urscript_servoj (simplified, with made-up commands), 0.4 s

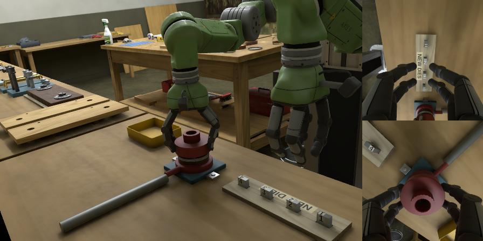R joints -23 2 64 33 137 123 -160, 526 -13 70, 0 0 -100, 76 -65 0, 69, tips 19 -43 146, 18 43 146, -18 43 146, -18 -43 146. L joints 8 -16 75 55 119 149 -65, 488 258 127, 0 0 -100, 100 7 0, 24, tips 18 20 147, 18 -20 147, -18 -20 147, -18 20 146. Torso joints 786. Base. Camera 927 588 389, -50 -80 -34, -82 56 -10
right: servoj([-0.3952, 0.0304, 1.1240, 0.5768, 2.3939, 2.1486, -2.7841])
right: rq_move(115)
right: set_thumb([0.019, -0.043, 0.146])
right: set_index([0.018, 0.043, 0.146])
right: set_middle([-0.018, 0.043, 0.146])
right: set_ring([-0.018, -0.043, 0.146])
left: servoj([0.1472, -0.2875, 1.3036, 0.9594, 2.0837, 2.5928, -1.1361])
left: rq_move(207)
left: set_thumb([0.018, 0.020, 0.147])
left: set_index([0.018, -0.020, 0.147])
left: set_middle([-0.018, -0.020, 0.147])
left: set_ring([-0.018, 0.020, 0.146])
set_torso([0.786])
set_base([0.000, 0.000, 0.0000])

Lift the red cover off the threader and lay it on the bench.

right: servoj([-0.3251, 0.0475, 1.1749, 0.5714, 2.3411, 2.2442, -2.7185])
right: rq_move(145)
right: set_thumb([0.018, -0.002, 0.133])
right: set_index([0.018, -0.016, 0.121])
right: set_middle([-0.018, -0.016, 0.120])
right: set_ring([-0.018, 0.016, 0.120])
left: servoj([0.1465, -0.2867, 1.3028, 0.9591, 2.0837, 2.5925, -1.1353])
left: rq_move(206)
left: set_ring([-0.018, 0.020, 0.147])
set_base([0.000, 0.000, -0.0001])
